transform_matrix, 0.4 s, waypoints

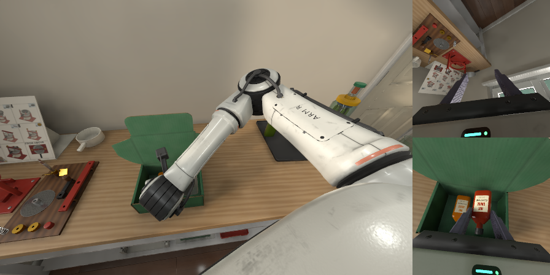R 421 -72 91, 56 -21 -80, -35 -94 0, 55. L 347 522 349, 50 50 -71, -71 71 0, 80. Base. Head -27 43. Camera 144 -38 549, 65 -33 -69, -46 -89 0
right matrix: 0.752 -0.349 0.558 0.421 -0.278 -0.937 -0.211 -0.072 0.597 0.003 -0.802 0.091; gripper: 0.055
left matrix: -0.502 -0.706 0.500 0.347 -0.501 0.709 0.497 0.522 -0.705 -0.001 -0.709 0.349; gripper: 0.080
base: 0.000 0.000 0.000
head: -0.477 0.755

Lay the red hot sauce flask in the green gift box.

right matrix: 0.753 -0.345 0.561 0.424 -0.276 -0.939 -0.208 -0.073 0.598 0.002 -0.801 0.030; gripper: 0.045
left matrix: -0.502 -0.706 0.500 0.346 -0.501 0.708 0.497 0.523 -0.705 -0.001 -0.709 0.349
